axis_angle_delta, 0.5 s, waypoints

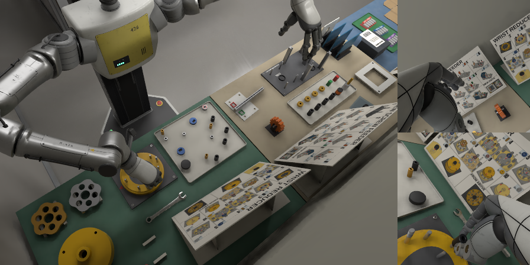R 596 -204 74, 0 0 -100, 91 41 0, 4, tips 16 37 134, 17 65 135, 7 48 68, -11 47 60. L 591 381 405, 0 0 -100, -100 0 0, 104, tips 9 10 133, 25 -112 135, 7 -113 135, -11 -113 131. Base. Camera 915 -279 1025, -35 31 -88, 60 80 4

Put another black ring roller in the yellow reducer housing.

right position: 0.0 0.0 -1.2; gripper: 0.0; thumb: 0.1 1.3 -0.4; index: 0.2 -1.3 -0.4; middle: 0.0 0.0 0.0; ring: 0.0 -0.1 0.0
left position: 0.0 0.0 0.0; rotation: 0.21 -0.97 0.08 0.1
base: 0.0 0.0 0.0
